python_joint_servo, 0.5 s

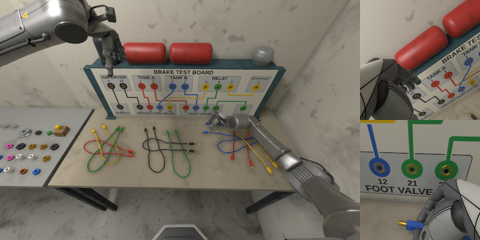R joints 29 35 -28 69 -127 36 -144, 726 -196 23, 12 54 -83, 98 -22 0, 2, tips 17 37 122, 20 64 123, 7 47 73, -11 44 64. L joints 76 67 -47 125 70 -95 71, 617 215 474, 0 0 -100, -100 0 0, 104, tips 9 10 133, 25 -112 135, 7 -113 135, -11 -113 131. Torso joints 824. Base. Head -1 47. Camera 136 -1 702, 68 -1 -73, -1 -100 0
right.servo_j([0.515, 0.615, -0.484, 1.197, -2.209, 0.632, -2.521])
right.gripper.move(0.002)
right.move_thumb(0.017, 0.037, 0.122)
right.move_index(0.020, 0.064, 0.123)
right.move_middle(0.007, 0.047, 0.073)
right.move_ring(-0.011, 0.044, 0.064)
left.servo_j([1.329, 1.166, -0.812, 2.181, 1.230, -1.650, 1.234])
left.gripper.move(0.104)
left.move_thumb(0.009, 0.010, 0.133)
left.move_index(0.025, -0.112, 0.135)
left.move_middle(0.007, -0.113, 0.135)
left.move_ring(-0.011, -0.113, 0.131)
torso.move(0.824)
base.move(0.000, 0.000, 0.000)
head.move(-0.011, 0.821)

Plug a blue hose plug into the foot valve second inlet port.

right.servo_j([0.518, 0.634, -0.455, 1.261, -2.232, 0.696, -2.482])
right.gripper.move(0.000)
right.move_thumb(0.019, 0.045, 0.120)
right.move_index(0.020, 0.057, 0.120)
right.move_middle(0.007, 0.048, 0.068)
right.move_ring(-0.011, 0.046, 0.060)
left.servo_j([1.330, 1.166, -0.812, 2.180, 1.230, -1.651, 1.234])
